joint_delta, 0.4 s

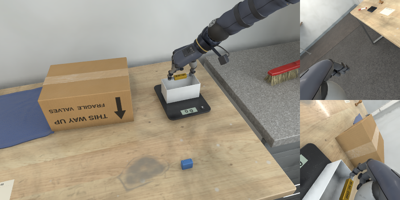R joints -7 113 -57 72 32 23 63, 336 -783 109, 2 -33 -94, 100 2 1, 47, tips 14 4 125, 15 89 126, 6 44 67, -10 42 60, -21 40 54. L joints 100 8 -81 112 66 -104 99, 436 -64 281, 0 0 -100, -100 0 0, 96, tips 15 12 123, 21 -106 124, 4 -106 125, -13 -107 122, -28 -104 102. Torso joints 761. Camera 590 -92 619, -14 -75 -65, -97 23 -5

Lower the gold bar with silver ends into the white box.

R501438517475489474471485t502506500i500495500m500500500r500500500l500500500 L500500500501500500500500
